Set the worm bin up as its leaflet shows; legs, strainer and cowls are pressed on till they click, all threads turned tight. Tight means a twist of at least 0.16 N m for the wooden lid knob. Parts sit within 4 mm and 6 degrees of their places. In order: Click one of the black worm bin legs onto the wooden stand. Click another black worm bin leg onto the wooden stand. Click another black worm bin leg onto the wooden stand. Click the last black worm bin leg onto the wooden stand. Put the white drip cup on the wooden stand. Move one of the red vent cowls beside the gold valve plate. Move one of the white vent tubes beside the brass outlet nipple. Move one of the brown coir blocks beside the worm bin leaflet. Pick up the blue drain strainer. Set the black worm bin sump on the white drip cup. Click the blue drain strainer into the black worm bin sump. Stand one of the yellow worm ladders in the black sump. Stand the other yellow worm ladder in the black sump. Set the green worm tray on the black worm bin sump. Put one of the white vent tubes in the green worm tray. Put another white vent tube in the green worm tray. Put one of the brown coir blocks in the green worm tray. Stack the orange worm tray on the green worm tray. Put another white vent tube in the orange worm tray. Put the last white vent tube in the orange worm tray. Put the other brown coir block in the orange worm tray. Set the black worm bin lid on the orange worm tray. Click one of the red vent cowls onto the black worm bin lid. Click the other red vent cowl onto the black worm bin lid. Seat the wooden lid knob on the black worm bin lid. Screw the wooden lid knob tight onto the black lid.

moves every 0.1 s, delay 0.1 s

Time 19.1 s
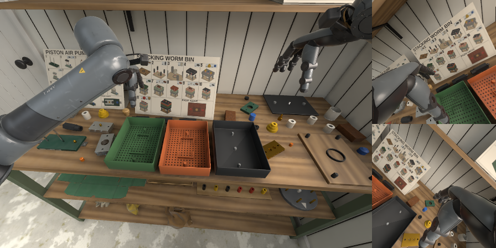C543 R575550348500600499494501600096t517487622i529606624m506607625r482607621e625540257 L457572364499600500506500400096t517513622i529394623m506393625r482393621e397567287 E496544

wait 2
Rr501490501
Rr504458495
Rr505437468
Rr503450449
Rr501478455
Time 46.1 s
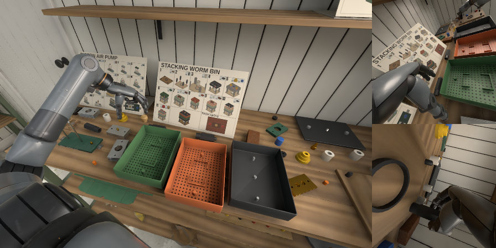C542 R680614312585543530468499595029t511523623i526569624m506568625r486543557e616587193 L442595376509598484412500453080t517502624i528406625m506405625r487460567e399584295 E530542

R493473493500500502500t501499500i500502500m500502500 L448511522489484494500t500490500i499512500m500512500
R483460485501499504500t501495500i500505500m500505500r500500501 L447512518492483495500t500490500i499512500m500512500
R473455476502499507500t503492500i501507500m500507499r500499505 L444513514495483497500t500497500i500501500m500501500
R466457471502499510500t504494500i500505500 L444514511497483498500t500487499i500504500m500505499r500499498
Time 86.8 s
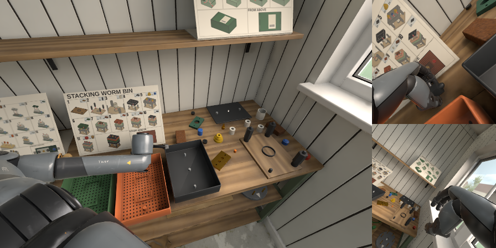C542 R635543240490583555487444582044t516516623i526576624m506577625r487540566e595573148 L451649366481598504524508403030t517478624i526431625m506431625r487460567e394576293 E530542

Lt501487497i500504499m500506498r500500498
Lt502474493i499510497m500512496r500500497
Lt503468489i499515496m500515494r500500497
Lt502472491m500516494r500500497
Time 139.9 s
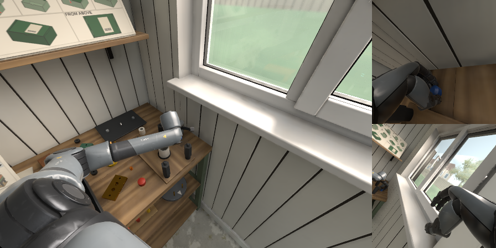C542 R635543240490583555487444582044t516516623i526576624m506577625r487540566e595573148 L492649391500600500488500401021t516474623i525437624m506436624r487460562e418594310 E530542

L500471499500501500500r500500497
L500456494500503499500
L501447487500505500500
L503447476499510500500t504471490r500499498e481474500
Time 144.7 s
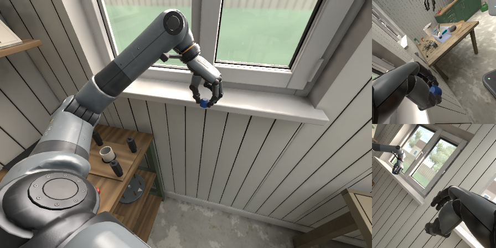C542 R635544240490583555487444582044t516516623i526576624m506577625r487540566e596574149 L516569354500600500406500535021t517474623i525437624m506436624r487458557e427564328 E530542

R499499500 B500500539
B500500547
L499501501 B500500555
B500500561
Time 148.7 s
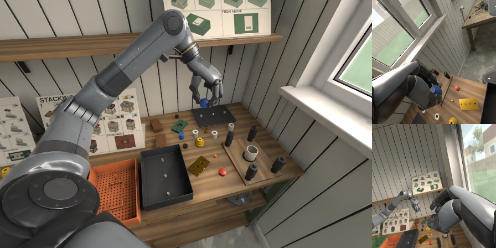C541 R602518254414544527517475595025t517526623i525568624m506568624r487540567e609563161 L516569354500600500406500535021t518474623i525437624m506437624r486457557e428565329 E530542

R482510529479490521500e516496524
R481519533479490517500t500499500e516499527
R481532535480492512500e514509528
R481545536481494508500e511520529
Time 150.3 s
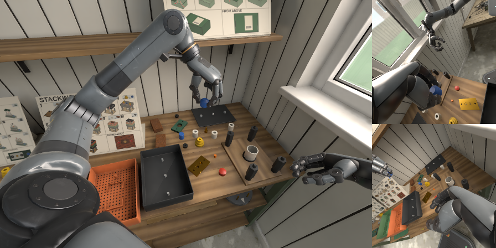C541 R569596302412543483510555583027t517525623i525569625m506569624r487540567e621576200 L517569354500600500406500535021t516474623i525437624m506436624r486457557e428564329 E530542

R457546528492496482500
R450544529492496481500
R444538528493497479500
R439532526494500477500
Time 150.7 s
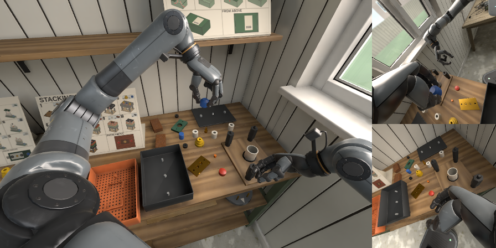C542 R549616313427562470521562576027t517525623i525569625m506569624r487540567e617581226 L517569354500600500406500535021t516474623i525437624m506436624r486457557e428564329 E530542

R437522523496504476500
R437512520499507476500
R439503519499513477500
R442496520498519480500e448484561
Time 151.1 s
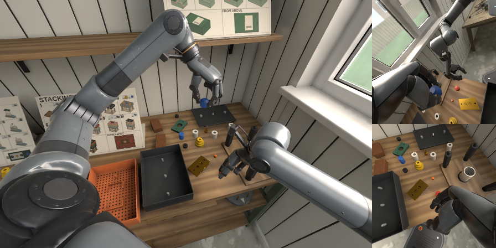C542 R525623323449581472549554568027t517525623i525569625m506569624r487540567e602580254 L517569354500600500406500535021t516474623i525437624m506436624r486457557e428564329 E530542

R446493522497525483500e440482555
R452492523496529485500e436476547
R462494520498528486500e442464538 Lt504470490
R473499518500524486500e449457528
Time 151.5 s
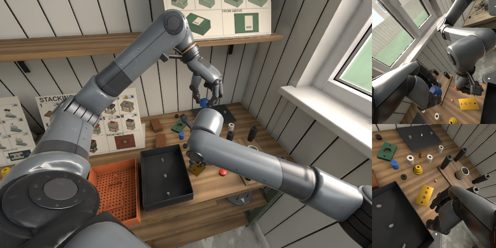C542 R506621332460590483579544543027t517525623i525569625m506569624r487540567e576569275 L517569354500600500406500535021t516474623i525437624m506436624r486457557e428564328 E530542

R486511513502517489500e461473516
R494519508502511492500e474491506
R499515503e487501502
R500504501501501499500
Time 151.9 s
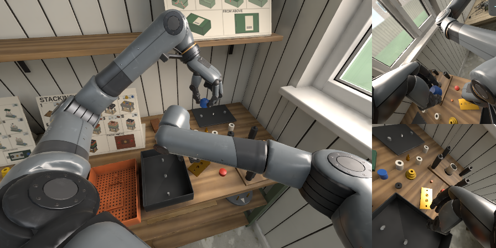C542 R501627337472596492593529523027t517525623i525569625m506569624r487540567e563562280 L517569354500600500406500535021t517474623i525437624m506437624r486457557e428564329 E530542

R501500500
hold
R500502500t500502500i500497500m500498500
R499515500500500501500t500505500i500495500m500495500
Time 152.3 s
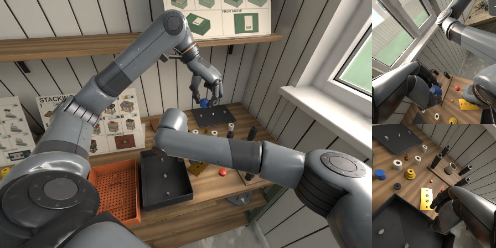C542 R501627337472596493593529524027t517525623i525569625m506569624r487540567e563562280 L517569354500600500406500535021t517474623i525437624m506437624r486457557e428565329 E530542

R498528499e498507498
R498530499501500501500t500504500i500495500m500495500e496502500
R499524499t500503500i500495500m500495500e497502500
R500515499t500503500i500495500m500495500e497504500
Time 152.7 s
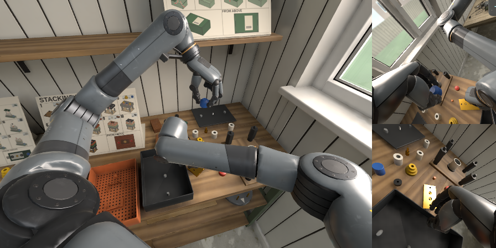C542 R501638337471595493592530524016t517530623i525563625m506563624r487540567e561564280 L517569354500600500406500535021t517474623i525437624m506437624r486457557e428565328 E530542

R500508500t500504500i500495500m500495500e499503499
R500504500t500504500i500495500m500495500
Rt500504500i499495500m500495500
Rt500504500i499494500m500495500
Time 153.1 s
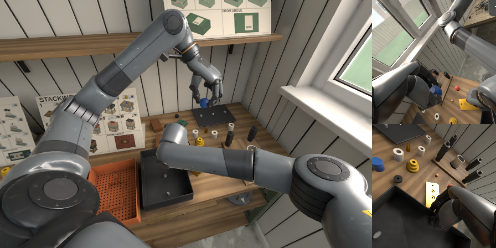C542 R501641337471595493592530524006t517534623i524557625m506557625r487540567e561565280 L517569354500600500406500535021t517474623i525437624m506437624r486457557e428564329 E530542

Rt500504500i500500499m500501500
Rt500501500i500498499m500499499
Rt501511496i499493497m500494497r500500498
Rt503521491i499487495m500488494r500500497
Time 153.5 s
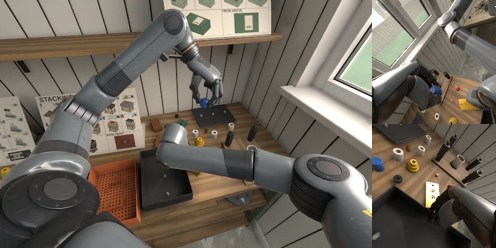C542 R501641337471595493592530524002t517536624i524555625m506555625r487540567e561565280 L517569354500600500406500535021t517474623i525437624m506437624r486457557e428564329 E530542

Rt504529486i499483493m500485492r500500497
Rt504528487m500487493r500500497
Rm500487493r500500497
Rr500500497
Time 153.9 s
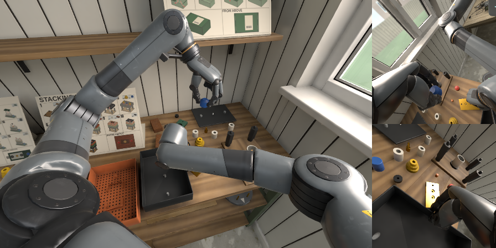C542 R501641337471595494592530524000t517538623i524552625m506553624r487541562e561565280 L517569354500600500406500535021t517474623i525437624m506437624r486457557e428564329 E530542

Rr500500497
hold
Rr500501497
R500499500
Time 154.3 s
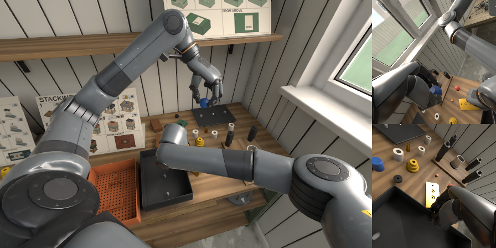C542 R501641337471596494593530524000t517538623i524552625m506553624r487541560e561565280 L517569354500600500406500535021t517474623i525437624m506437624r486457557e428564329 E530542

hold
Rr500501499
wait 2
R500498499 L494490503500496496500
L487479507500491492500
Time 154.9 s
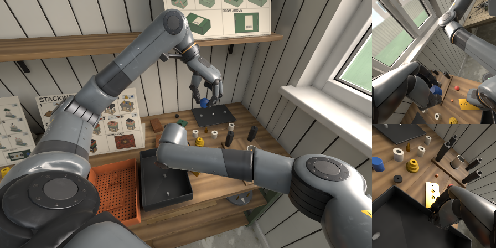C542 R501641337471596494593530524000t517538623i524552625m506553624r487542557e561565279 L516568354501600499406501534021t517474623i525437624m506437624r486457557e427564328 E530542

L479470510500486487500
R500497500500501501500 L473466512500482484500
R503488501499502502500e504489502 L471467513500481483500
R508477503497504502500e506478503 L473472513500482483500
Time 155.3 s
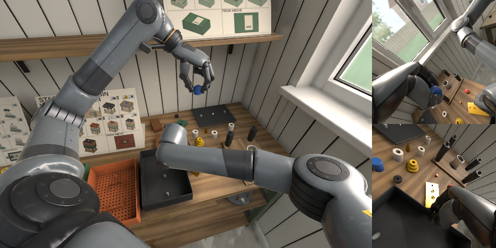C542 R501640337471595494593530523000t517538623i524553625m506553624r487542557e562563280 L508555360521598502403521512021t517474623i525437624m506437624r486457557e414564320 E530542

R519468507495508503500e513478501 L475478513500482483500
R530464510492511504500e516485500 L475483513500482484500
R538465513491511505500e521487497 L476488512500482485500
R542468513492509505500e521487497 L479493511500484486500
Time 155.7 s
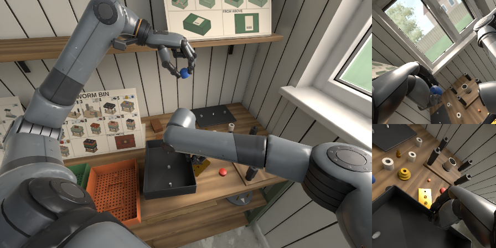C542 R510627340466594490593535508000t517538623i524553625m506553624r487542557e568556280 L497546366543589512411545487021t517474623i525437624m506437624r486457557e406573310 E530542

R542471512496501505500 L483496508500488489500
R543472511499493507500 L488498505500491492500
R542474511502489510500 L495499502
R541476513505489512500 L499499500500499499500
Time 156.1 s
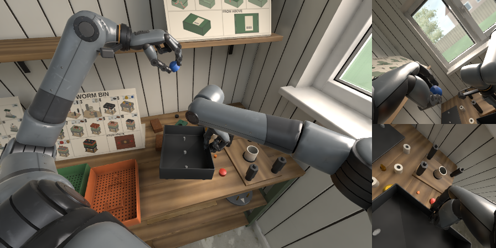C542 R528615345459590485590543508000t517538623i524553625m506553624r487542557e581551276 L491544369554582520423557473021t517474623i525437624m506437624r486457557e404579305 E530542

R543480516506492512500
R546484518505494509500
R547487517505495504500
R546488516505495501500 L500500500
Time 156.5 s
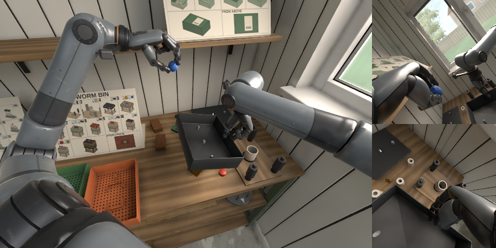C542 R546607352448585486582553522000t517538623i524553625m506553624r487542557e592551270 L490544369554582520423558473021t517474623i525437624m506437624r486457557e403580305 E530542

R547489515504495498500
R548490513504496497500
R549491513505496496500
R548492512504497495500
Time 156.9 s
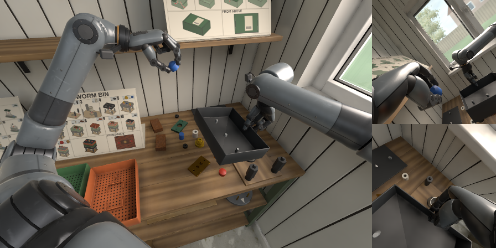C542 R567603359453587488582549532000t517538623i524553625m506553624r487542557e596549267 L491544369554582520423558473021t517474623i525437624m506437624r486457557e404580305 E530542

R549493510503499493500
R547494508502502491500
R542499503501505490500
R535504500500508490500
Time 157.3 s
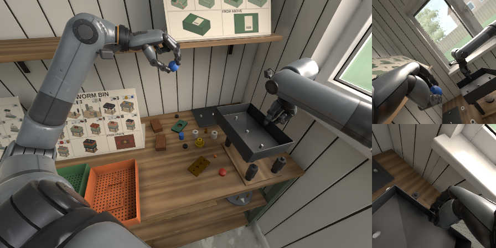C542 R589601363464593492587537533000t517538623i524553625m506553624r487542557e597548267 L491544369554582520423557473021t517474623i525437624m506437624r486457557e404580305 E530542

R526509499499507493500
R517510500499505497500
R508507500
R502502499
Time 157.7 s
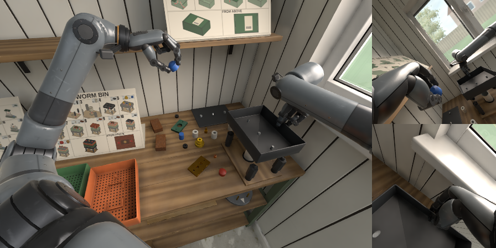C542 R599605363472596494592529525000t517538623i524553625m506553624r487542557e596550268 L491544369554582520423557473021t517474623i525437624m506437624r486457557e404580305 E530542

R500499499500500500500
hold
hold
hold
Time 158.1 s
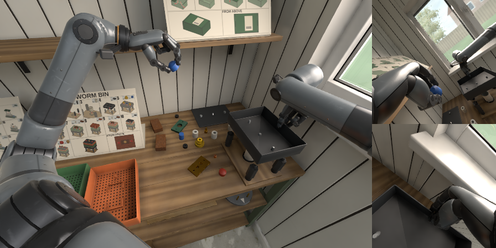C542 R599606363473596494593528525000t517538623i524553625m506553624r487542557e596550268 L491544369554582520423557473021t517474623i525437624m506437624r486457557e404580305 E530542

R499503499500499502500
R498507499500499503500
R499510499499499503500e499502499
R499509499
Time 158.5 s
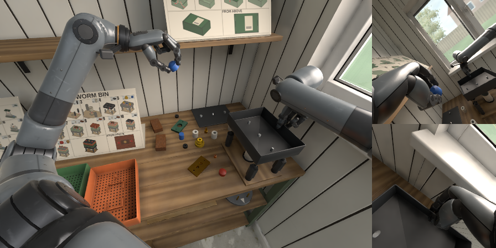C542 R599608363471595493592530526000t517538623i524553625m506553624r487542557e596551267 L491544369554582519423558473021t517474623i525437624m506437624r486457557e404580305 E530542

R499506499500499502500
R499504500
hold
hold
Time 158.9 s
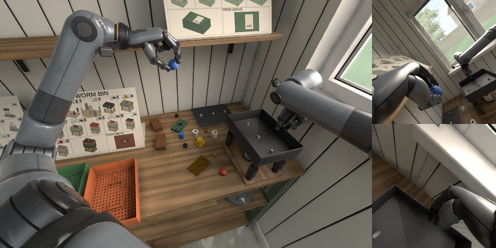C542 R599610363469595493591531527000t517538623i524553625m506553624r487542557e596551267 L491543369554582519423557473021t517474623i525437624m506437624r486457557e404579305 E530542

hold
R499499499
R500501499
R501503499
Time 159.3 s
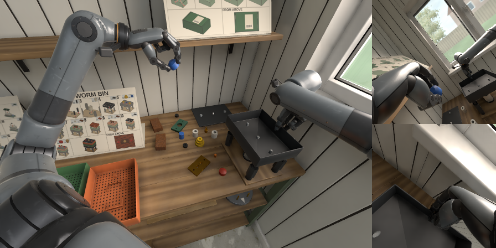C542 R599611363470595493591531527000t517538623i524553625m506553624r487542557e596551267 L491543369554582519423557473021t517474623i525437624m506437624r486457557e404579305 E530542

R501505499
R500505499
R499504499499500501500
R499504500
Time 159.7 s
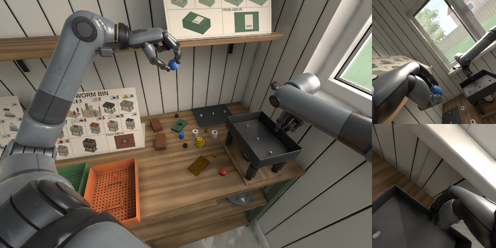C542 R599613363469595493591531527000t517538623i524553625m506553624r487542557e596552267 L491543369554582519423557473021t517474623i525437624m506437624r486457557e404579305 E530542

R500504500
R500505499
R500505499
R500505499
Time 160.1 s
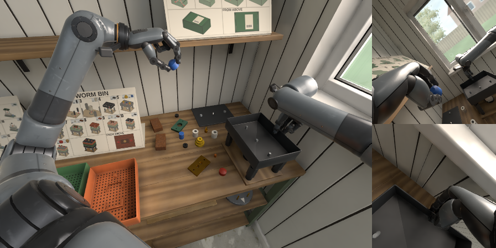C542 R598616363469595492591532527000t517538623i524553625m506553624r487542557e595554268 L491543369554582519423557473021t517474623i525437624m506437624r486457557e404579305 E530542

R500504499
hold
R500499500
R500499500
